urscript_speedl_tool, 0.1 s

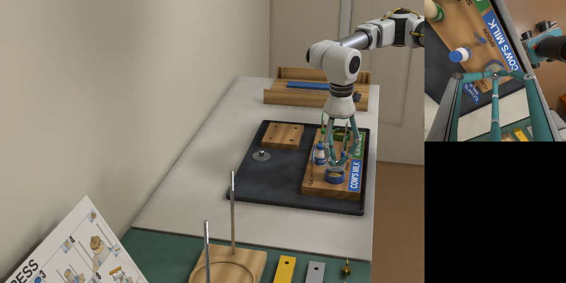R 325 744 1382, 0 100 0, 24 0 -97, 10, tips 0 -11 199, 9 5 199, -11 7 199. Base. Camera 836, -1 44 90, 100 3 0

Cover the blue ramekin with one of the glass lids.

speedl(in_tool([0.000, 0.000, 0.000, 0.00, 0.00, 0.00]), a=5)
rq_move(255)
set_thumb([0.000, 0.000, 0.000])
set_index([0.000, 0.000, 0.000])
set_middle([0.000, 0.000, 0.000])
set_base([0.000, 0.000, 0.00])
